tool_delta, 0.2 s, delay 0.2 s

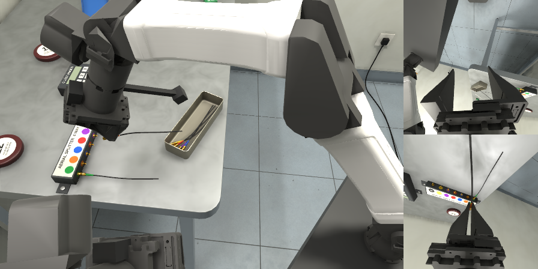R -163 456 340, -44 90 -6, 23 4 -97, 5. L -47 440 55, 36 84 40, -93 37 6, 75. Camera 559, 1 80 60, 100 -1 0

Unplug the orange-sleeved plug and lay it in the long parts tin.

R552496474486497473495 L500500500
